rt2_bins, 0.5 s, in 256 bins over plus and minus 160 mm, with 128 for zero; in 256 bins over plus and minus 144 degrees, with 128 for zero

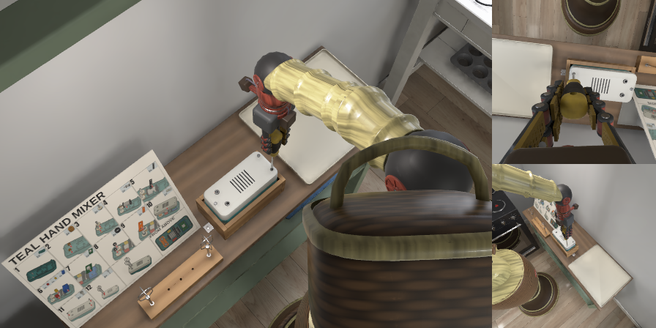R 485 94 296, -2 -2 -100, -52 86 0, 30. Base. Camera -38 339 1439, 39 -13 -91, -33 -94 -1

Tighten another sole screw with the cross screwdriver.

0 126 128 140 128 128 160 214 128 128 128
